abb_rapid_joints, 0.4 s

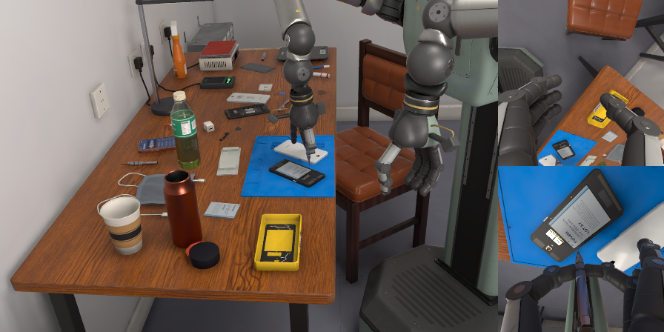R joints 116 34 -126 123 -60 11 -80, 414 -163 67, -9 3 -100, -27 -96 0, 5, tips 0 -13 129, 23 81 144, 0 10 131, -23 81 144. L joints 139 55 -126 125 -76 15 -26, 472 292 216, 18 0 -98, 98 -2 18, 52, tips 0 36 145, 23 -34 146, 0 -34 146, -23 -34 146. Torso joints 629. Base. Camera 1056 971 770, -33 -80 -49, -90 42 -8
T_ROB_R: MoveAbsJ [115.6,34.2,-126.2,123.2,-60.2,11.5,-79.9], vmax, fine, tool0;
T_ROB_R: g_MoveTo 4.9;
T_ROB_R: Set_thumb [0.0,-12.9,129.0];
T_ROB_R: Set_index [23.0,80.6,144.5];
T_ROB_R: Set_middle [0.0,9.7,130.8];
T_ROB_R: Set_ring [-23.0,81.0,144.3];
T_ROB_L: MoveAbsJ [139.1,55.2,-126.2,125.3,-75.5,15.0,-25.7], vmax, fine, tool0;
T_ROB_L: g_MoveTo 52.5;
T_ROB_L: Set_thumb [0.0,35.9,145.2];
T_ROB_L: Set_index [23.0,-34.2,146.4];
T_ROB_L: Set_middle [0.0,-34.3,146.5];
T_ROB_L: Set_ring [-23.0,-34.5,146.2];
Set_torso [629.2];
Set_base [0.0,0.0,0.0];

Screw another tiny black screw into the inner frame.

T_ROB_R: MoveAbsJ [116.0,30.1,-126.4,122.5,-62.4,11.1,-128.8], vmax, fine, tool0;
T_ROB_R: g_MoveTo 0.0;
T_ROB_R: Set_thumb [0.0,9.0,111.1];
T_ROB_R: Set_index [23.0,81.5,143.9];
T_ROB_R: Set_middle [0.0,-23.3,99.2];
T_ROB_R: Set_ring [-23.0,81.5,143.9];
T_ROB_L: MoveAbsJ [139.2,55.2,-126.1,125.3,-75.6,15.1,-25.7], vmax, fine, tool0;
T_ROB_L: g_MoveTo 52.3;
T_ROB_L: Set_thumb [0.0,36.0,145.1];
T_ROB_L: Set_index [23.0,-34.3,146.3];
T_ROB_L: Set_middle [0.0,-34.0,146.6];
T_ROB_L: Set_ring [-23.0,-34.3,146.7];
Set_base [0.1,0.0,0.0];
